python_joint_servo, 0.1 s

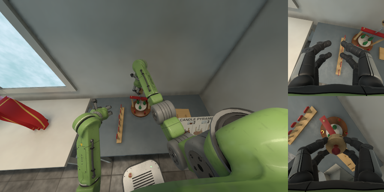R joints -4 15 67 28 46 -129 107, 627 -157 278, 12 0 -99, 55 -83 6, 34, tips 18 -26 145, 18 25 145, -18 25 145, -18 -24 145. L joints -15 -43 63 109 25 -102 129, 489 121 329, 70 -7 -71, -9 -100 0, 24, tips 19 20 147, 18 -20 147, -18 -20 147, -18 20 146. Torso joints 824. Base. Camera 106 -23 866, 60 -20 -78, -31 -95 0
right.servo_j([-0.077, 0.267, 1.162, 0.486, 0.799, -2.243, 1.860])
right.gripper.move(0.034)
right.move_thumb(0.018, -0.026, 0.145)
right.move_index(0.018, 0.025, 0.145)
right.move_middle(-0.018, 0.025, 0.145)
right.move_ring(-0.018, -0.024, 0.145)
left.servo_j([-0.253, -0.745, 1.105, 1.899, 0.444, -1.788, 2.253])
left.gripper.move(0.024)
left.move_thumb(0.019, 0.020, 0.147)
left.move_index(0.018, -0.020, 0.147)
left.move_middle(-0.018, -0.020, 0.147)
left.move_ring(-0.018, 0.020, 0.146)
torso.move(0.824)
base.move(0.000, 0.000, 0.000)

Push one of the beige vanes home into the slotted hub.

right.servo_j([-0.077, 0.348, 1.149, 0.349, 0.794, -2.236, 2.150])
right.gripper.move(0.019)
right.move_thumb(0.018, 0.001, 0.134)
right.move_index(0.019, -0.013, 0.126)
right.move_middle(-0.017, -0.014, 0.126)
right.move_ring(-0.017, 0.014, 0.125)
left.servo_j([-0.253, -0.746, 1.106, 1.900, 0.445, -1.789, 2.253])
